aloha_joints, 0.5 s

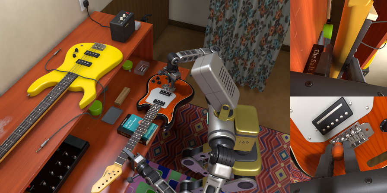R joints 25 89 -13 123 -83 98 165, 323 -370 102, 2 5 -100, 75 -66 -1, 17. L joints 17 51 -34 114 -136 6 94, 518 145 85, 78 -63 -1, -3 -5 100, 22. Torso joints 222. Base. Camera 263 916 1368, 12 -67 -73, -99 -15 -3
[0.305, 0.892, -0.593, 1.986, -2.371, 0.103, 1.648, 0.20, 0.432, 1.551, -0.222, 2.143, -1.444, 1.712, 2.882, 0.16, 0.222, 0.000, 0.000, 0.000]

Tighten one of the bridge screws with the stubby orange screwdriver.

[0.303, 0.893, -0.599, 1.979, -2.369, 0.092, 1.647, 0.00, 0.445, 1.532, -0.211, 2.140, -1.441, 1.741, 2.365, 0.00, 0.222, 0.000, 0.000, 0.000]
